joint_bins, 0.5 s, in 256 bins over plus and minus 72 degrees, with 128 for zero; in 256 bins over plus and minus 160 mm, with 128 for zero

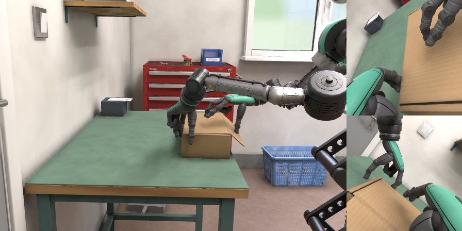R joints 40 22 -63 113 -17 -68 60, 517 49 875, 50 11 -86, 83 21 51, 96, tips 12 -18 120, 24 105 124, 7 106 125, -10 40 66, -21 39 59. L joints 66 30 -49 63 79 -67 -43, 638 153 848, 1 0 -100, -49 87 0, 70, tips 15 -4 124, 22 -90 125, 6 -89 125, -10 -41 66, -22 -39 60. Torso joints 234. Base. Camera 564 1176 1152, 11 -97 -22, -99 -11 2

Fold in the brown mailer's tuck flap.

131 126 128 124 130 129 128 255 131 133 129 128 128 128 128 128 128 128 128 128 128 128 128 128 128 128 129 128 128 128 182 128 128 128 128 129 129 128 128 128 128 128 128 128 128 128 128 128 128 128
